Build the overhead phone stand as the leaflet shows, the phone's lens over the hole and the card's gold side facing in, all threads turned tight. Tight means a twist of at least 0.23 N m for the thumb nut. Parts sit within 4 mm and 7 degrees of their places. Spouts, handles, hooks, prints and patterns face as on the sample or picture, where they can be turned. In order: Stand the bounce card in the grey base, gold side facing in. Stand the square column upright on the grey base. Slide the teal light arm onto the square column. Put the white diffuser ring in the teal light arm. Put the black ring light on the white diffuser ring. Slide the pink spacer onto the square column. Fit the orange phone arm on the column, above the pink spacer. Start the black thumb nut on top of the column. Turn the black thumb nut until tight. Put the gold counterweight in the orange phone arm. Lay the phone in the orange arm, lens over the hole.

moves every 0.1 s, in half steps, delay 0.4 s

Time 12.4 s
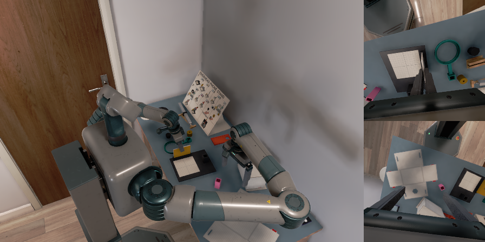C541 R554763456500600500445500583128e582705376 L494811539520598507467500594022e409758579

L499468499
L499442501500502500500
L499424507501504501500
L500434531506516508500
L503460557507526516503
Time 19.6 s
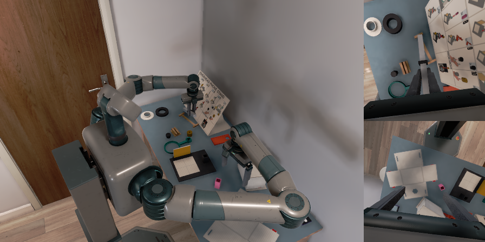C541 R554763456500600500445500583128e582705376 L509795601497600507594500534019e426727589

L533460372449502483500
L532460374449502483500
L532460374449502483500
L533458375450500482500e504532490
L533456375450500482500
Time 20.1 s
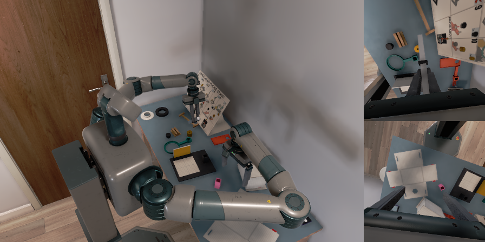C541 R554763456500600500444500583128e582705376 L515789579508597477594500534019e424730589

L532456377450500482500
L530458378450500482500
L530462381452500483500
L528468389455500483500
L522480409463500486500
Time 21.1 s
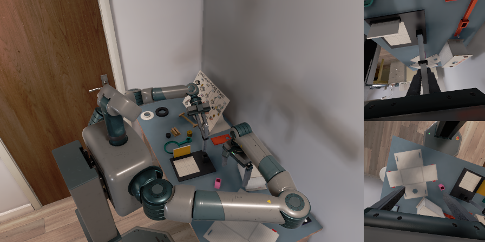C541 R554763456500600500445500583128e582705376 L528775532527558423594500533019e425746583

hold
hold
hold
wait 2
L499498499
hold
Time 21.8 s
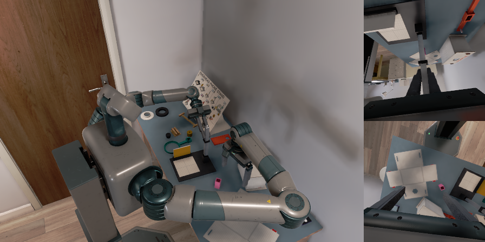C541 R554763456500600500445500583128e582705376 L529775529527554421594500533019e425750582

hold
L496506499499502499500
L496516499496502499500
L497526500e503510494
L499534499
L499546499500500500500
L500558497
L499556499
L499548499
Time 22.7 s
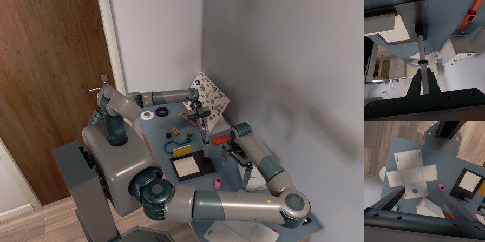C541 R554763456500600500444500583128e582705376 L528778529527553419595500532019e425751581

L497530497
hold
hold
hold
L499502499
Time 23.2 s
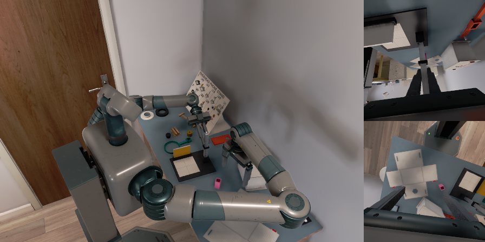C541 R554763456500600500444500583128e582705376 L528788529527553420595500532019e425755579

hold
hold
hold
hold
hold
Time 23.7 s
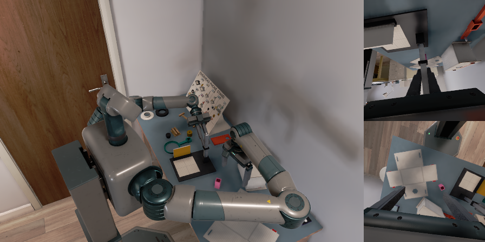C541 R554763456500600500445500583128e582705376 L528789529527553420595500532019e425755579

L497502497500500500521
hold
hold
L499498499
L497496503
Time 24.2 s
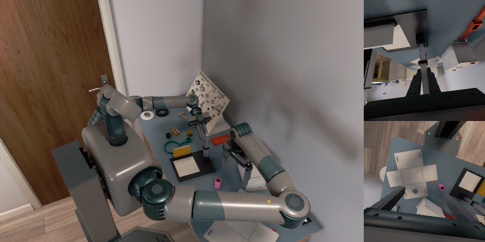C541 R554763456500600500445500583128e582705376 L528789529527553420595500532024e425755579

L494488514
L490476527
L483458545
L478452557504504499500
L474466555511514494500
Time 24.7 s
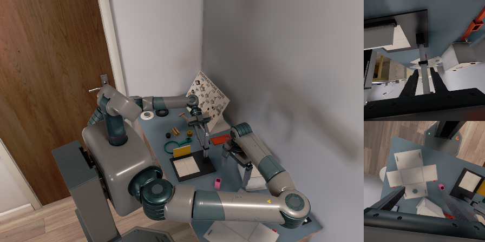C541 R554763456500600500444500583128e582705376 L528790529527553419595500532040e425756579

L472490548520526491500
L471516538527534490500
L472528534531540488500
L472536534532540487500e531476505
L472538537534542486500
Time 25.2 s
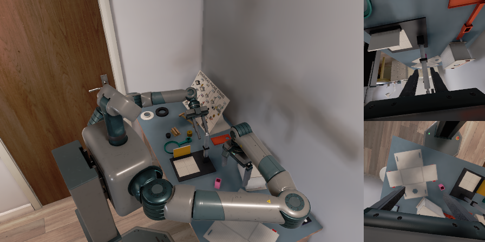C541 R554763456500600500444500583128e582705376 L525784537526554420595499530040e423751581

L471540538532542487500
L472540540535542487503
L473540538534540488500
L473540538535540487500
L473540538532540487500
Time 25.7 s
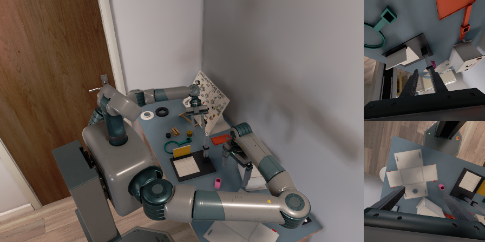C541 R554763456500600500445500583128e582705376 L520790545510569428599486501040e428747582

L473540538532542487500
L475540540532542487500
L476540541534542486500
L476538541534540486500
L476538541532540487503
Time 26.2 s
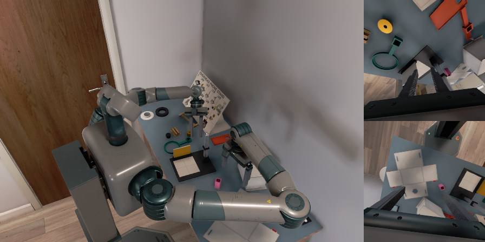C541 R554763456500600500444500583128e582705376 L515798553499583444594481471043e430744583

L476538541532540487500
L478538543532540487500
L479538541532542487500
L479538541534542486500
L479538541534542486500
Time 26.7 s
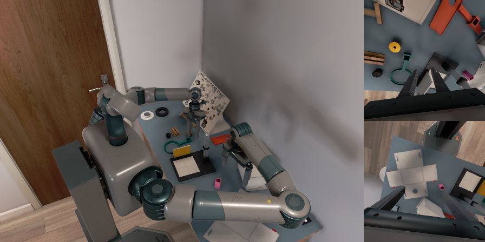C541 R554763456500600500444500583128e582705376 L510806561495593464580482442046e428743584

L480534540532538487500
L483530534527534490500
L487522527521526493500
L492514514514516494500
hold
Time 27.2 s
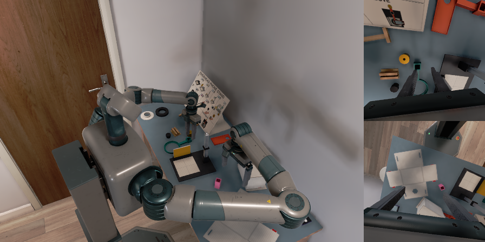C541 R554763456500600500445500583128e582705376 L506814570497599487559492420046e424743585

hold
hold
hold
L497506500
L497516500500500503500
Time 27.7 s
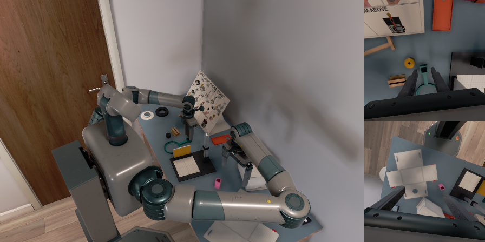C541 R554763456500600500445500583128e582705376 L505818574501600499547499412046e420743585

L497532500
L499544499
L499546499
L499538499
L499522499
L499510499
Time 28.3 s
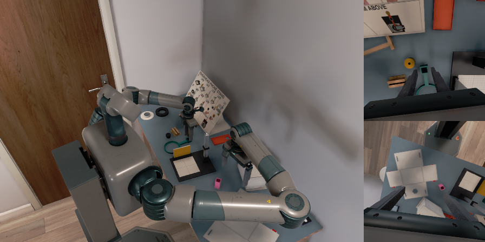C541 R554763456500600500445500583128e582705376 L504820574500600500547500412046e420744585

hold
L499500499501500499476
hold
hold
L499498499500500500500
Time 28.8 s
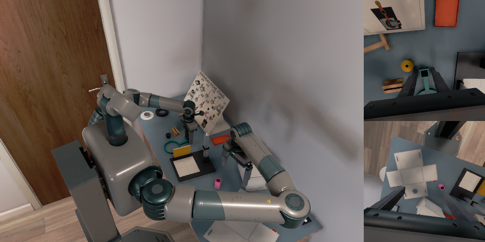C541 R554763456500600500444500583128e582705376 L504827574499600499547500412046e420747584

hold
hold
L500498500500500500490
hold
hold
L499498499
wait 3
L499486499
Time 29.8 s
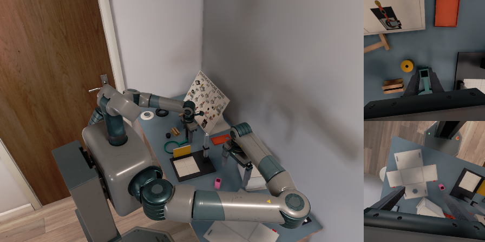C541 R554763456500600500445500583128e582705376 L504827574500600500547500412028e420747583

L499468499
L499436499
L500408497500502500500e503456517
L501382496500504500500
L503366491
L507358482499506501500
L514358469499506501500
L525364452499508501500
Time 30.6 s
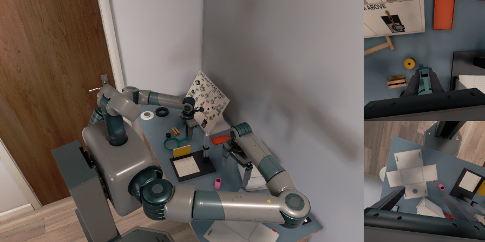C541 R554763456500600500445500583128e582705376 L504818574500600500546500411028e420744585

L532374436500508503500
L542386421501508501500
L547396409500508500500e588442494
L552404399500508500500e592422492
L553410395499508501500e597416487
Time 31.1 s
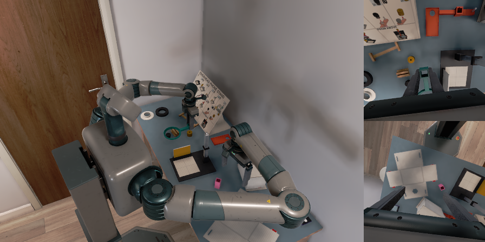C541 R554763456500600500445500583128e582705376 L507791570500600500543500410028e423733588

L556416392499510501500e599416479
L556422392499510501500e602420471
L556434392500510500500e599432465
L552450399500508500500
L539478421
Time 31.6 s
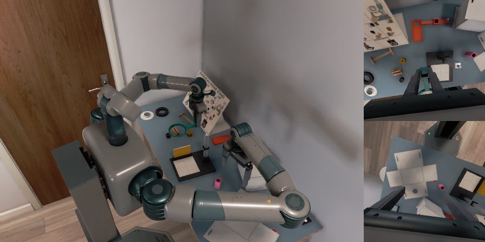C541 R554763456500600500445500583128e582705376 L517772552499600500538500407028e439721587

L525502449
L511510474499502499500
hold
hold
L497500500
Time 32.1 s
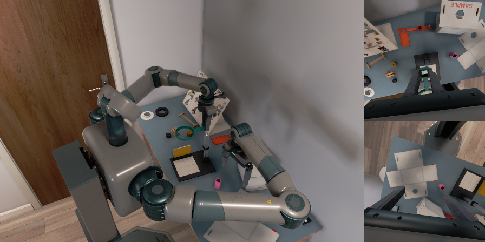C541 R554763455500600500444500583128e582705376 L527762533499600500532501405028e458709581

hold
hold
hold
hold
hold
L497498500
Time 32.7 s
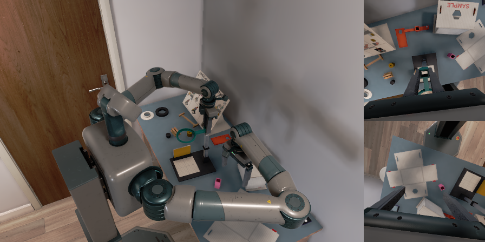C541 R554763456500600500444500583128e582705376 L528764531500600500532500405028e460710580

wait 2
L497508500
L497518497
L497530497
L497538497
L496552499
L496566499
L497578500
L496586499
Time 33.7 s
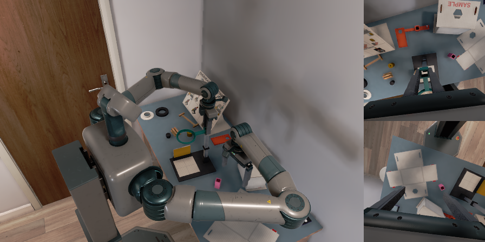C541 R554763456500600500445500583128e582705376 L528765531500600500532500405028e460712580

L499588499
L497588500
L499578499
L499560499
L497538497
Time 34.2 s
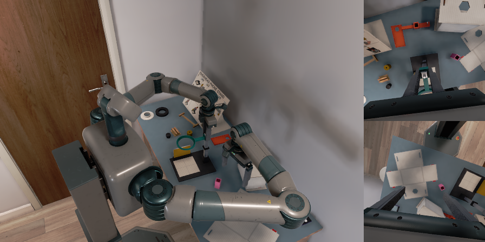C541 R554763456500600500445500583128e582705376 L528779531499600500532500405028e459719579

hold
hold
L497500500
hold
hold
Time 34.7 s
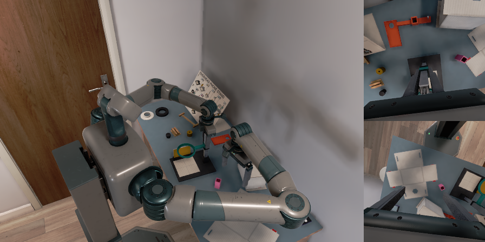C541 R554763456500600500444500583128e582705376 L528793531499600500532500405028e458727578

L497498500500500500521
hold
hold
L499498499
L499490499
L499478499
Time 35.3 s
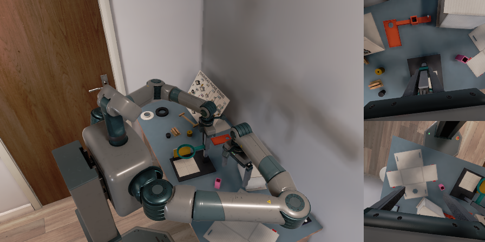C541 R554763456500600500445500583128e582705376 L528794531500600500532500405043e457728578

L499452499
L499420499
L500390500
L500368500
L497358503e513416504
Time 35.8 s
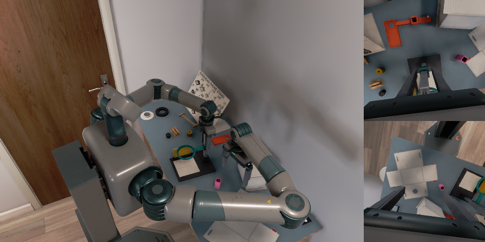C541 R554763456500600500444500583128e582705376 L528793531500600500532500405049e457727578

L490358507500496503500e504410507
L473388527500490503503e482420516
L445442556500482500500e437452533
L420494584500476500500e398490546
L406530601500472500500
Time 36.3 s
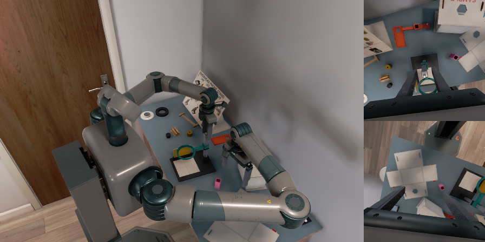C541 R554763456500600500444500583128e582705376 L528771531500600500532500405049e459717580

L402546605500472500505
L402554605500470500500
L403554604500470500500
L403556604501470501500
L403556601501472501505
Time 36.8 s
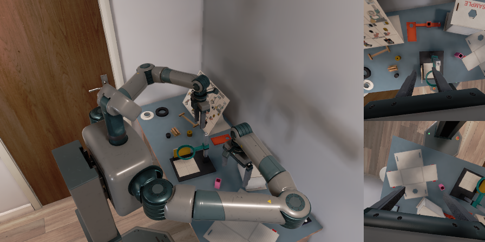C541 R554763456500600500444500583128e582704376 L517763544500600500544500410057e447708586

L403556604501472501500
L403556604500470500503
L403554604500470500500
L403554604500470500503
L403554604501472501500
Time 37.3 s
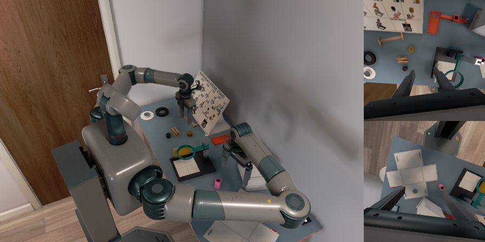C541 R554763456500600500445500583128e582704376 L498774564500600500561500421062e420713592

L405556603501472501500
L405556603503472500500
L403556604503470500505
L403554604501470499500
L403554604500470500503
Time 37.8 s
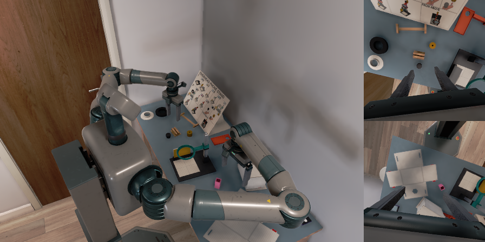C541 R554763456500600500445500583128e582704376 L479786585499600499575500434068e397716592

L405554603500470500500
L405554602501470501500
L405554603503470500500
L403554604503472500500
L405556603503472500500
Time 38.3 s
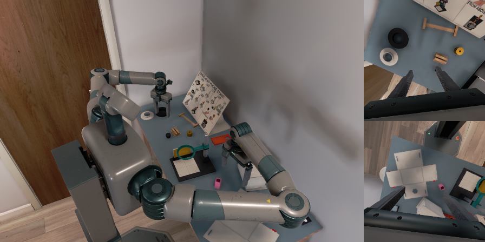C541 R554763456500600500445500583128e582704376 L461797606500600499587500450076e380716589

L407556600503472500500e493504499
L414558593503474500500
L428554575503478500500
L448546553501484501500
L469532531
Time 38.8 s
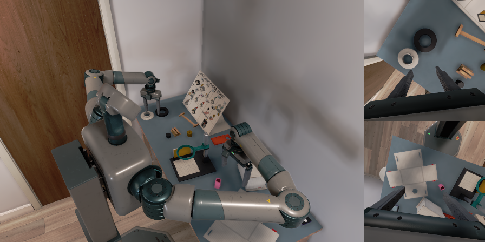C541 R554763456500600500445500583128e582704376 L443809626500600499595500468076e372716586

L485518516
L493506504
hold
hold
hold
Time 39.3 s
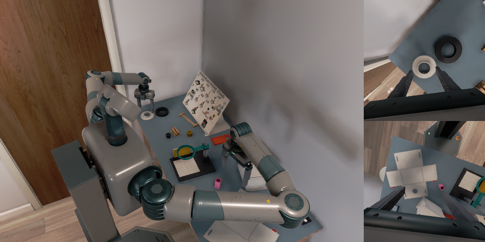C541 R554763456500600500445500583128e582705376 L431818639500600499598500480076e373718586

hold
hold
L501496496
hold
hold
L501496496
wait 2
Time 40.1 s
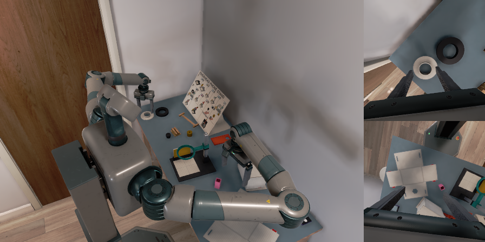C541 R554763456500600500445500583128e582705376 L431819639499600499598501481076e373718586

hold
L500502497501500499500
L501512499
L501524499
L504534499501500499500
L503536497
L503530497
L500518497
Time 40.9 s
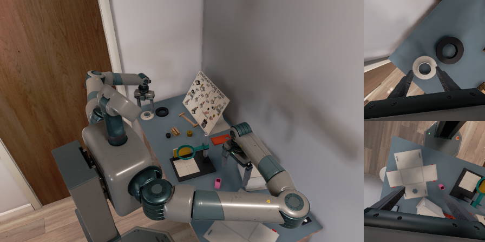C541 R554763456500600500445500583128e582705376 L431820639500600499598500481076e373718586

hold
hold
L499498499503500500471
hold
hold
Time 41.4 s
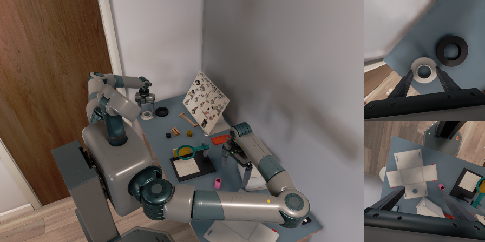C541 R554763456500600500445500583128e582705376 L432826639500600500598500481076e375721587

L500498497500500500500
hold
L500498497500500500496
hold
hold
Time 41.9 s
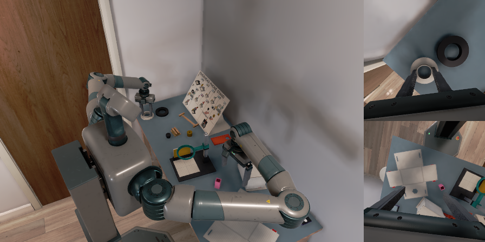C541 R554763456500600500445500583128e582705376 L432826639500600501598500481051e375721586

L500484497
L501468493
L515452470
L532442439
L552442408
L563446388499500499500
L570452375
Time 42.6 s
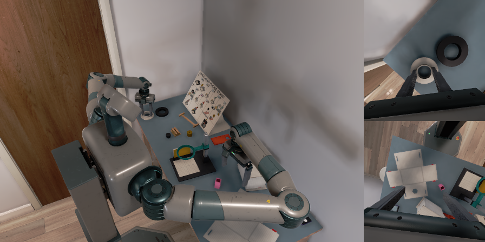C541 R554763456500600500445500583128e582705376 L432825639500600501598500481051e374720586

L571454371500500497500
L573454369
L571454368e520492508
L573454367e528496511
L573456367499500499500
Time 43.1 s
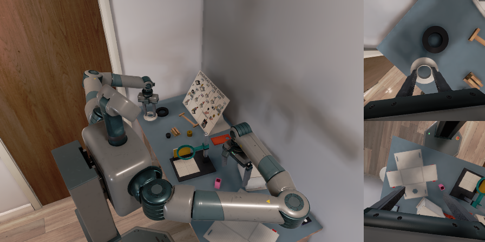C541 R554763456500600500445500583128e582705376 L441815623500600501598500481051e370716585

L573456367
L574456368499500499500
L573456369499500499500
L573456369500500497500
L573456369
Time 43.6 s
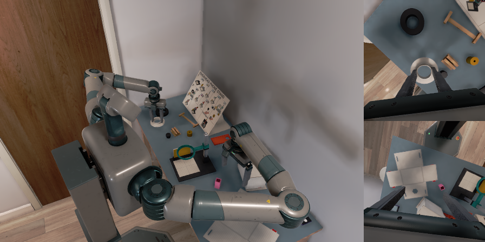C541 R554763456500600500445500583128e582705376 L455807598502600502598499481051e373715586

L571456368
L571456368
L573456369499500499500e626514512
L573456369500500497500
L573456369
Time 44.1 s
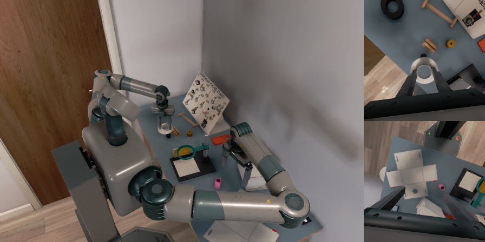C541 R554763456500600500444500583128e582705376 L470799573503600502598498481051e385719590

L571458368
L571462368
L568474374
L564490384501500499500
L547508412
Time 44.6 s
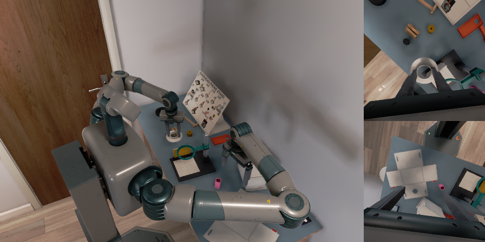C541 R554763456500600500444500583128e582705376 L484790548504600502598496481051e409722592

L531522443
L514520472
hold
L499504496499500499500
hold
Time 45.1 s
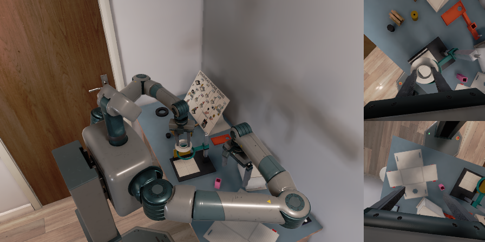C541 R554763456500600500444500583128e582705376 L497786524504600503598496481051e439726586

hold
hold
hold
hold
L496500501
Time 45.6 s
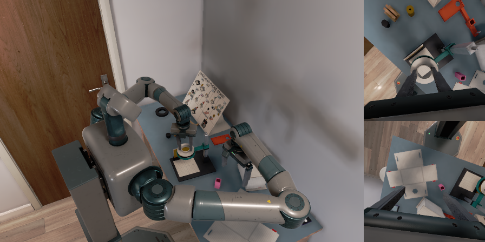C541 R554763456500600500444500583128e582705376 L499789521505600503598495481051e443728585

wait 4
L500504500
L501510499
L501518499
L501520499
L499520499
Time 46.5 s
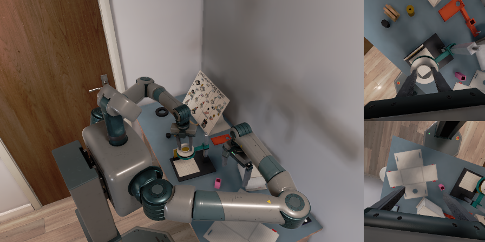C541 R554763456500600500445500583128e582705376 L499789521505600502598495481051e442728585

L499518499
L499512499
hold
hold
hold
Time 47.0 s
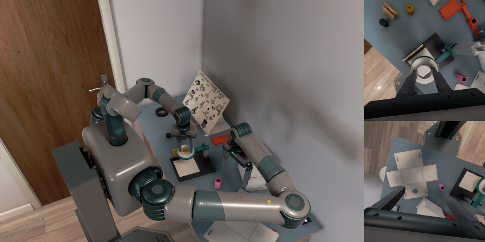C541 R554763456500600500445500583128e582705376 L499793521505600502598495481051e442730584

L497498500500500500521
hold
hold
L499498499
L499496499
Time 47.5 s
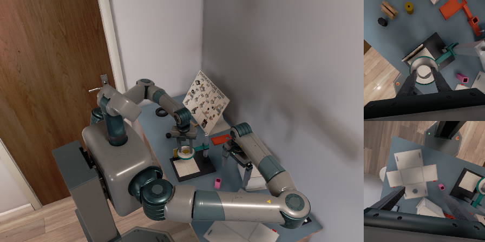C541 R554763456500600500444500583128e582705376 L499794521505600502598495481051e442731584

L499486499
L497472503
L490460521500496500500
L482458547500490500507
L471476581499480501500
L461498611497474500513
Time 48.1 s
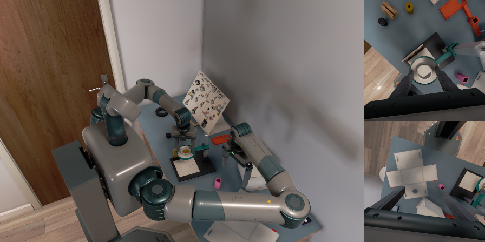C541 R554763456500600500445500583128e582705376 L499794521505600502598495481072e441731584

L456516630497468500500
L453526639499468501506
L451530640499466501500e376484515
L451532640499466501506e388484508
L452532640500466500500e395484504
